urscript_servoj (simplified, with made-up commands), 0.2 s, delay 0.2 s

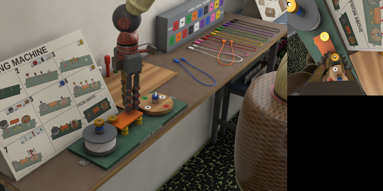R joints -25 12 37 96 0 34 -39, 497 223 72, 0 0 -100, 90 -43 0, 27. Torso joints 257. Base. Camera -178 1136 761, 48 -71 -51, -83 -56 0
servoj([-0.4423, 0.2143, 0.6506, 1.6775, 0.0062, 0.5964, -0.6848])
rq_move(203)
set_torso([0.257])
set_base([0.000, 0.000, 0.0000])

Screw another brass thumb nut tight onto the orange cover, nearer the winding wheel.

servoj([-0.4414, 0.2140, 0.6492, 1.6798, 0.0095, 0.5974, 0.2228])
rq_move(255)
set_base([0.000, 0.000, 0.0002])
